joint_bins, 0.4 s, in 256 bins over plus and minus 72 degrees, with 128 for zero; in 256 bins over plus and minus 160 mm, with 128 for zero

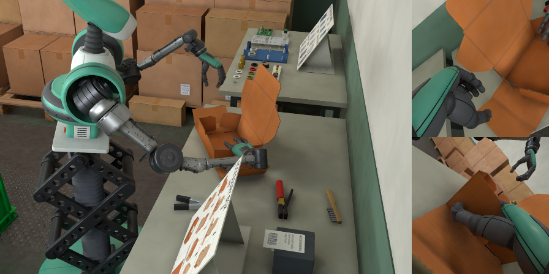R joints 50 20 -32 51 98 -86 -106, 542 -91 5, 7 46 -89, -30 86 42, 45, tips 83 59 89, 22 141 100, 3 96 128, -18 145 97, -40 123 85. L joints 31 45 -3 113 61 -87 4, 503 269 188, -2 -11 -99, -92 39 -3, 33, tips 15 -23 125, 21 -71 126, 4 -71 126, -12 -71 122, -28 -73 109. Torso joints 238. Base. Camera 158 -1586 993, 15 86 -49, 99 -16 2

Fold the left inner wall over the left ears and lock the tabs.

127 129 128 131 128 128 129 126 123 134 130 140 131 122 128 128 128 128 128 128 128 128 128 139 122 112 113 141 134 74 89 128 128 128 128 128 128 128 128 128 128 128 128 128 128 128 128 128 128 128
